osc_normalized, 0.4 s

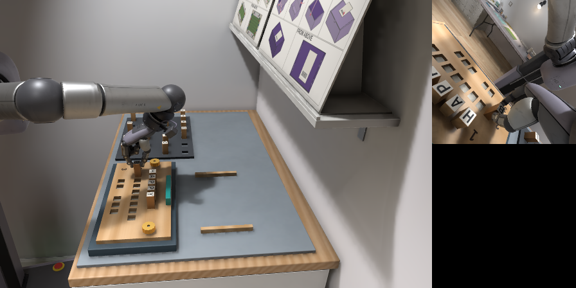R 421 -258 76, -1 0 -100, -99 16 1, 5, tips 13 27 104, 13 51 105, 6 37 53, -9 36 47. Base. Camera 389 -1061 552, 26 84 -47, 96 -28 3

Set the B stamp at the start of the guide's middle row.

[-0.002, 0.000, -0.023, 0.000, 0.000, 0.000, 1.00, 0.000, 0.000, 0.000, 0.000, 0.000, 0.000, 0.000, 0.000, 0.000, 0.000, 0.000, 0.000, 0.000, 0.000, 0.000]
